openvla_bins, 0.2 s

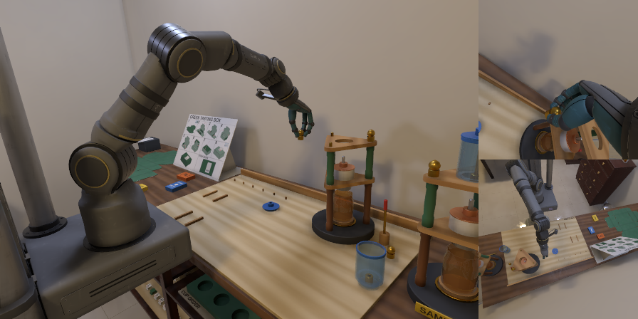R 188 -81 904, 8 95 30, 88 -21 42, 9, tips 13 27 104, 19 49 105, 3 49 105. Base. Camera 492, -8 -95 -30

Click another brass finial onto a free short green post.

152 115 112 128 126 128 0 128 128 128 128 128 128 128 128 128 128 128 128
